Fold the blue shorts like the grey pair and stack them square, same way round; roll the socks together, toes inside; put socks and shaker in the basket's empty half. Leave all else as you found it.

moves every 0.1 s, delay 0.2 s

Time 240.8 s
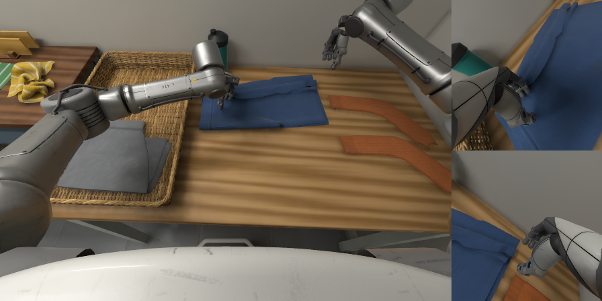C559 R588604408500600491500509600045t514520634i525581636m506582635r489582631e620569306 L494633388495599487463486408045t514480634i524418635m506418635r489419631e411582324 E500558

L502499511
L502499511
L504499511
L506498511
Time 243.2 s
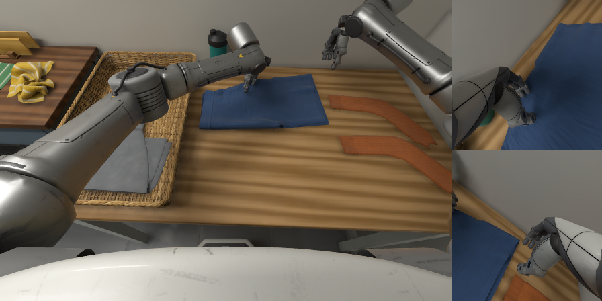C559 R588604408500600491500509600045t514520634i525581636m506582635r489582631e620569306 L520633410495599487463486408045t514480634i524419635m506418635r489419631e449573330 E500558

L511498502
L511498501
L511499501
L510499501
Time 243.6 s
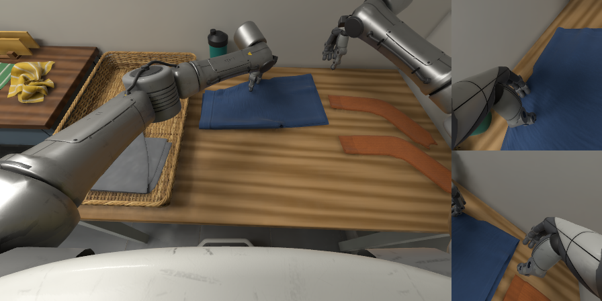C559 R588604408500600491500509600045t514520634i525581636m506582635r489582631e620569306 L525633412495599487462486408045t514480634i524419635m506418635r489419631e458572329 E500558

L510499500
L509499499e524491496
L505498499
hold
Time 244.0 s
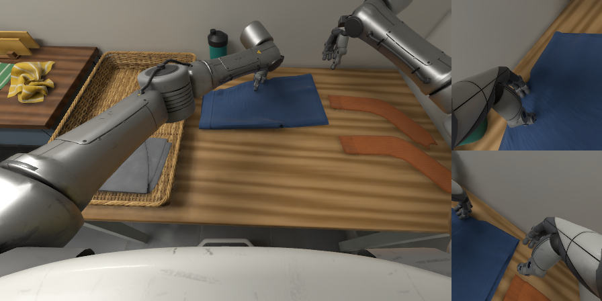C559 R588604408500600491500509600045t514520634i525581636m506582635r489582631e620569306 L530634413495599487463486408045t514480634i524419635m506418635r489419631e466569327 E500558

hold
hold
hold
L498498497
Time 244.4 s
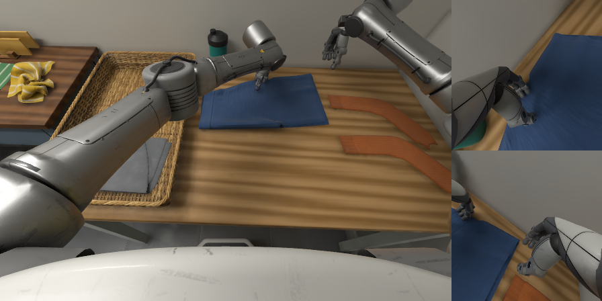C559 R587604408500600491500509600045t514520634i525581636m506582635r489582631e620569306 L530633413495599487463486408045t514480634i524419635m506418635r489419631e467568327 E500558

L497498496
L497498495
hold
hold
hold
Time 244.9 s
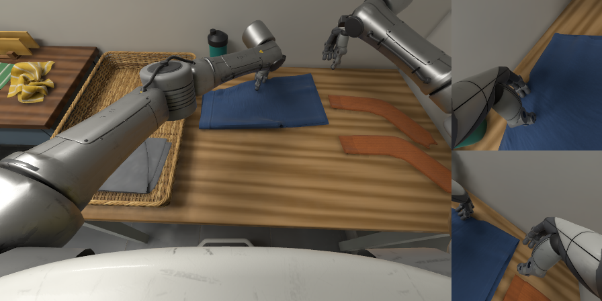C559 R587604408500600491500509600045t514520634i525581636m506582635r489582631e620569306 L530633413495599487463486408045t514480634i524419635m506418635r489419631e465569328 E500558

R499499499500498500500t500502500i500499500m500498500r500498500 L499495496500502500500t500499500m500501500r500501500
R498499499501496500500t500504500i500497500m500499500 L498492493501504500500t500497500i500501500r500503500
R496499499501494500500t501510498i500494499m500497499 L498490491501504499500t501486498i500506500m500503500r500504500
R495499499501494500500t500501500i500499500m500499500 L498490491501504499500t500499500i500502500m500501500r499500500
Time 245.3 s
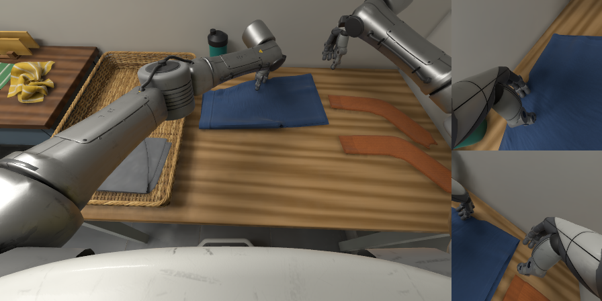C559 R587604408500600492497508600042t514521634i525580636m506580635r489581631e620569306 L530632412495599488460487409044t514479634i524419635m506419635r489420631e462569329 E500558

R495500499501493500500t500498500i500502500 L499488490501505499500t500491499i500505500m500503500r500502500
R495501499501492500500 L499488488502506499500t499507501i500498500m500500501r500498500
R493500499501491500500 L499488487502506499500
R491500500502491501500 L499489486501507499500m500499500
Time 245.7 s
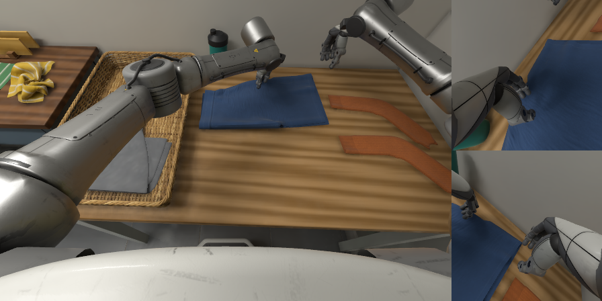C559 R586605408501600493487507599040t514523634i525579635m506579635r489580631e620569305 L530628408495599491454489412033t515472634i524423635m506421635r489422631e454569331 E500558

R491501500502490501500 L500490484501508499500
R490502500501489500500 L500491483501510499500
R487502500501488500500 L501492480501512499500
R484503501501487501500 L501492478501513499500
